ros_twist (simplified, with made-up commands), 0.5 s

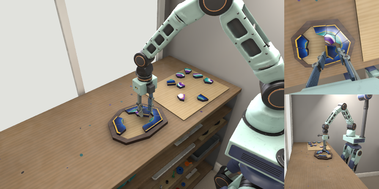R 500 97 78, -1 -1 -100, -24 -97 1, 46. Base. Camera 41 708 754, 49 -63 -61, -79 -61 -1

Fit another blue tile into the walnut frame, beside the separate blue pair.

twist: {linear: {x: -0.003, y: 0.217, z: -0.015}, angular: {x: 0.00, y: 0.01, z: 1.11}}
gripper: {position: 0.040}
cmd_vel: {linear: {x: 0.000, y: 0.000}, angular: {z: 0.000}}
